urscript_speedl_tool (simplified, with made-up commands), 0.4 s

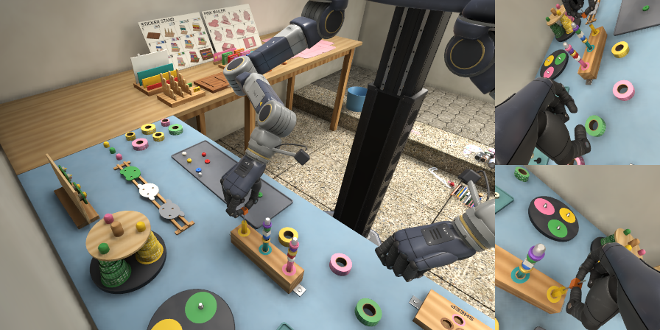R -9 526 486, -2 100 -2, -72 -3 -69, 3, tips 18 33 106, 19 58 108, 7 44 66, -10 42 59, -22 41 54. L 298 502 320, -2 100 0, 99 2 -11, 11, tips 18 -29 106, 17 -65 108, 7 -44 74, -10 -40 66, -22 -39 60. Base. Camera 1444, 0 62 79, 100 0 0

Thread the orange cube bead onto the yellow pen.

right: speedl(in_tool([0.000, -0.002, 0.073, 0.01, 0.00, 0.00]), a=5)
right: rq_move(255)
right: set_thumb([0.000, 0.000, 0.000])
right: set_index([0.000, 0.000, 0.000])
right: set_middle([0.000, 0.000, 0.000])
right: set_ring([0.000, 0.000, 0.000])
right: set_little([0.000, 0.000, 0.000])
left: speedl(in_tool([0.000, 0.000, 0.000, 0.00, 0.00, 0.00]), a=5)
left: rq_move(226)
left: set_thumb([0.000, 0.000, 0.000])
left: set_index([0.000, 0.000, 0.000])
left: set_middle([0.000, 0.000, 0.000])
left: set_ring([0.000, 0.000, 0.000])
left: set_little([0.000, 0.000, 0.000])
set_base([0.000, 0.000, 0.000])
